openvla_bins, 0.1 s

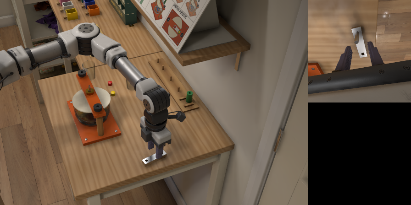R 3 159 1291, -2 74 67, 54 58 -62, 38. Base. Camera 1028, 2 -74 -67

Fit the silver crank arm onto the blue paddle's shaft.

128 130 130 128 128 128 88 128 128 128
